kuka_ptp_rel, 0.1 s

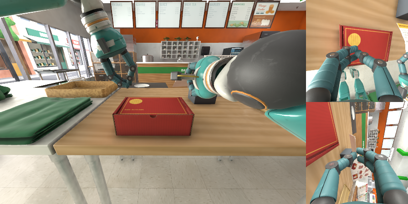R joints 36 29 -38 127 -24 -78 56, 537 -122 171, 98 -1 -19, 19 0 98, 0, tips 0 -7 145, 12 5 146, -12 6 146. L joints 75 47 -45 98 -105 85 -28, 541 85 163, 27 -30 -91, -2 -95 31, 0, tips 0 3 145, 12 -6 146, -12 -4 146. Torso joints 477. Base. Head 0 22. Camera 201 0 228, 93 0 -38, 0 -100 0

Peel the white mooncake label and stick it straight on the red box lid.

R: PTP_REL {A1 0.55, A2 -3.05, A3 -2.75, A4 -0.67, A5 -3.15, A6 -2.06, A7 0.09}
L: PTP_REL {A1 1.21, A2 -2.28, A3 0.10, A4 -4.55, A5 1.57, A6 -0.12, A7 -1.91}
L: GRIP(0.6)
L: SET_thumb({thumb_x 0.0, thumb_y 1.0, thumb_z 0.2})
